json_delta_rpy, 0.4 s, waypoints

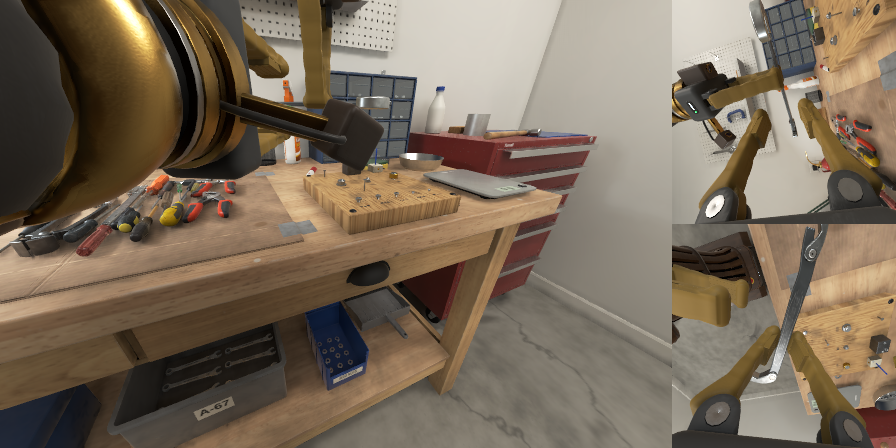R 459 -138 191, 0 0 -100, 87 -50 0, 12. L 416 -76 183, 87 -49 0, 0 0 -100, 36. Camera 173 -36 173, 82 -36 -44, -40 -92 1

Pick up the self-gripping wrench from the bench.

{"right": {"position": {"x": -0.1, "y": -0.2, "z": 0.5}, "grip": 0.00}, "left": {"position": {"x": 52.2, "y": -29.7, "z": 0.3}, "rotation": {"roll": 0.0, "pitch": 0.0, "yaw": -0.1}}}
